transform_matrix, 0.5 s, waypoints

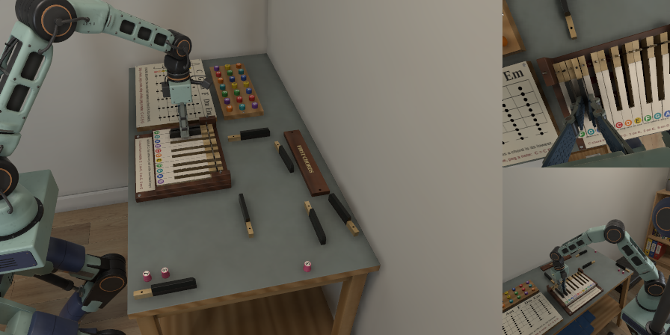R 470 305 61, -3 0 -100, 0 -100 0, 10. Base. Camera 458 -790 839, 15 74 -66, 98 -21 -1
matrix: 1.000 -0.001 -0.029 0.470 -0.001 -1.000 -0.003 0.305 -0.029 0.003 -1.000 0.061; gripper: 0.010
base: 0.000 0.000 0.000

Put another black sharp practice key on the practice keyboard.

matrix: 0.999 -0.001 -0.037 0.470 -0.001 -1.000 -0.002 0.305 -0.037 0.002 -0.999 0.060; gripper: 0.025
